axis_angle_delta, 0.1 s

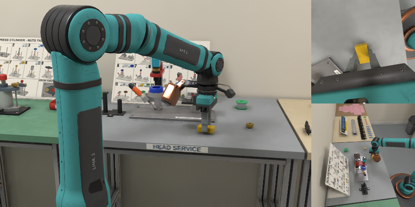R 573 -94 22, 0 0 -100, -99 -15 0, 30. Camera -568 -568 468, 82 49 -28, 51 -86 0

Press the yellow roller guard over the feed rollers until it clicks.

position: 0.6 0.4 4.0; rotation: 0.00 0.01 -1.00 7.5; gripper: 0.0
